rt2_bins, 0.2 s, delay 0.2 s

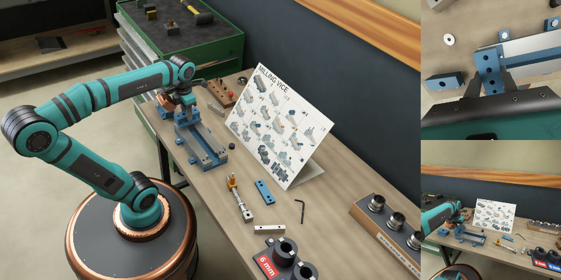R 335 59 910, 6 -1 -100, 0 -100 1, 40. Camera -142 -941 1842, 36 62 -70, 87 -50 1

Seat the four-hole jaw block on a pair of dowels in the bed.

0 128 128 120 128 128 128 186
